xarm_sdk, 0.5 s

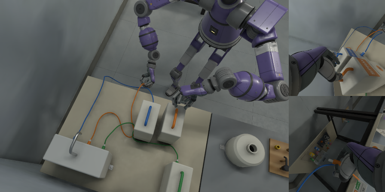R 473 -159 691, 87 -20 -45, 6 95 -31, 2, tips 17 34 106, 19 58 108, 6 44 63, -10 43 56. L 571 152 1055, 51 16 -84, -45 89 -11, 31, tips 15 -24 124, 24 -70 126, 6 -69 125, -10 -40 66. Base. Camera 942 205 1840, -34 -24 -91, -67 74 5
right.set_servo_cartesian([473.1, -159.1, 691.1, -145.9, 56.9, -154.2])
right.set_gripper_position(18)
right.move_thumb(17.4, 34.0, 105.5)
right.move_index(19.0, 57.7, 107.8)
right.move_middle(6.2, 44.5, 63.0)
right.move_ring(-9.8, 42.8, 55.8)
left.set_servo_cartesian([571.1, 152.0, 1054.9, -172.5, 31.7, -149.2])
left.set_gripper_position(274)
left.move_thumb(14.8, -23.8, 124.2)
left.move_index(24.1, -70.0, 125.5)
left.move_middle(6.2, -69.4, 125.1)
left.move_ring(-10.0, -40.3, 65.9)
base.move(0.0, 0.0, 0.0)

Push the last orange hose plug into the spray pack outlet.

right.set_servo_cartesian([462.8, -168.2, 710.7, -144.2, 36.9, -161.0])
right.set_gripper_position(0)
right.move_thumb(20.1, 53.0, 94.3)
right.move_index(22.7, 38.2, 94.9)
right.move_middle(6.2, 44.6, 62.9)
right.move_ring(-9.8, 42.8, 55.7)
left.set_servo_cartesian([571.2, 152.0, 1054.8, -172.5, 31.7, -149.2])
left.set_gripper_position(275)
left.move_thumb(14.6, -23.4, 124.8)
left.move_index(24.2, -70.2, 125.6)
left.move_middle(6.1, -69.6, 125.1)
left.move_ring(-10.0, -40.3, 66.0)
base.move(0.0, -0.1, 0.0)
